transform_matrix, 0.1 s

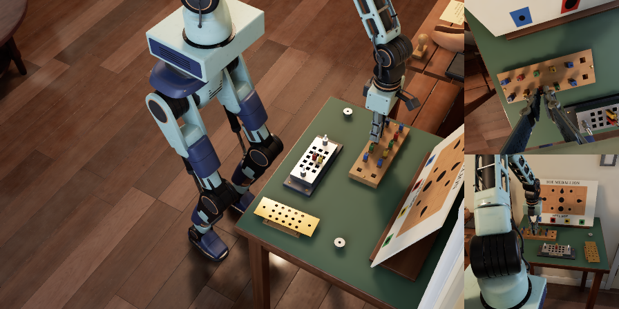R 535 83 46, 0 1 -100, 11 -99 -1, 9. Base. Camera 919 -888 1163, -45 47 -76, 77 63 -6
matrix: 0.994 0.113 0.003 0.535 0.113 -0.994 0.007 0.083 0.004 -0.007 -1.000 0.046; gripper: 0.009
base: 0.000 0.000 0.000

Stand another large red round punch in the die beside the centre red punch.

matrix: 0.994 0.113 0.002 0.535 0.113 -0.994 0.006 0.083 0.003 -0.006 -1.000 0.055; gripper: 0.000
